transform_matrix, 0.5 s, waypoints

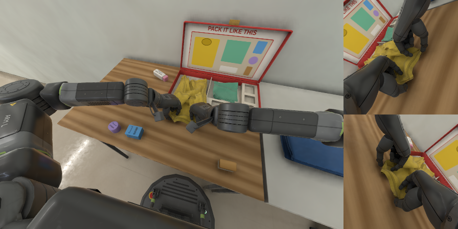R 412 0 16, 1 8 -100, 84 54 5, 16, tips 14 25 124, 15 68 125, 7 43 74, -10 40 66, -22 39 60. L 425 98 16, 0 -7 -100, -72 69 -4, 16, tips 15 -25 124, 15 -68 126, 7 -44 75, -10 -40 66, -22 -39 59. Base. Camera 144 19 456, 53 16 -83, 24 -97 -4
right matrix: -0.546 0.838 0.008 0.412 0.836 0.544 0.076 0.000 0.059 0.048 -0.997 0.016; gripper: 0.016; thumb: 0.014 0.025 0.124; index: 0.015 0.068 0.125; middle: 0.007 0.043 0.074; ring: -0.010 0.040 0.066; little: -0.022 0.039 0.060
left matrix: -0.690 -0.724 -0.003 0.425 -0.722 0.689 -0.066 0.098 0.049 -0.043 -0.998 0.016; gripper: 0.016; thumb: 0.015 -0.025 0.124; index: 0.015 -0.068 0.126; middle: 0.007 -0.044 0.075; ring: -0.010 -0.040 0.066; little: -0.022 -0.039 0.059
base: 0.000 0.000 0.000

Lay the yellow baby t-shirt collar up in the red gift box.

right matrix: -0.545 0.838 0.007 0.412 0.836 0.543 0.075 0.000 0.059 0.047 -0.997 0.013; gripper: 0.000; thumb: 0.016 0.037 0.122; index: 0.017 0.058 0.123; middle: 0.007 0.043 0.071; ring: -0.010 0.041 0.063; little: -0.021 0.040 0.058
left matrix: -0.690 -0.724 -0.006 0.425 -0.722 0.689 -0.073 0.098 0.057 -0.046 -0.997 0.013; gripper: 0.006; thumb: 0.016 -0.034 0.123; index: 0.016 -0.060 0.123; middle: 0.007 -0.044 0.072; ring: -0.010 -0.040 0.064; little: -0.021 -0.039 0.057
